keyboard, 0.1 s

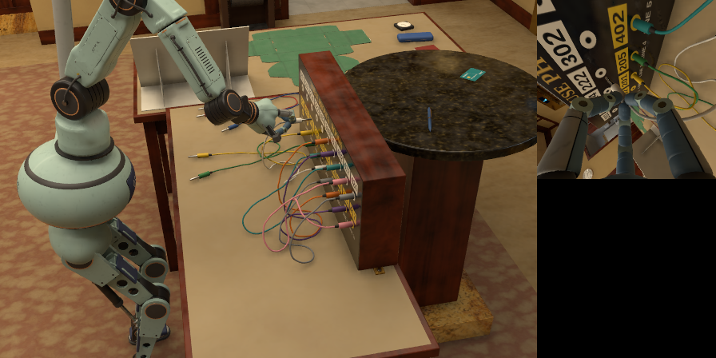R 14 897 1523, 63 52 57, -77 53 36, 6, tips 0 -16 147, 8 1 145, -9 2 145. Base. Camera 1085, -2 58 81, 100 4 0

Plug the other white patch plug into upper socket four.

> d1 r1 w1 e1 l1 x6
